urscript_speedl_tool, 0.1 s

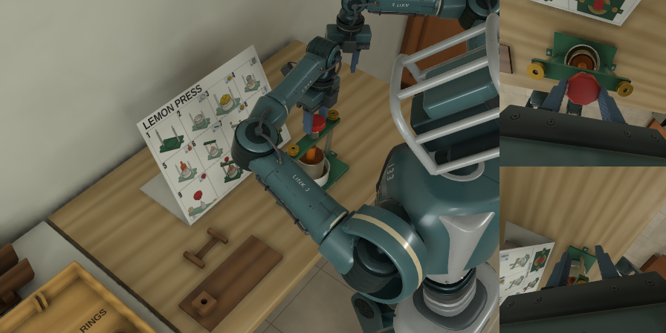R 257 938 1246, 0 100 0, 100 0 -1, 42. L 169 962 1055, 0 100 1, 65 -1 76, 52. Base. Camera 2033, 1 73 68, 100 -1 0

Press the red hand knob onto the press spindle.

speedl(in_tool([0.000, 0.000, 0.000, 0.00, 0.00, 0.00]), a=5) # right
rq_move(158) # right
speedl(in_tool([0.000, 0.000, 0.032, 0.00, 0.00, 0.00]), a=5) # left
rq_move(157) # left
set_base([0.000, 0.000, 0.00])
